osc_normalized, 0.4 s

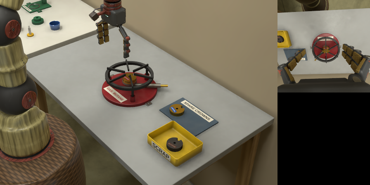R 515 34 231, 0 -1 -100, 23 97 -1, 132. Camera -505 -875 1043, 63 49 -60, 61 -79 0

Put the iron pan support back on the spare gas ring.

done
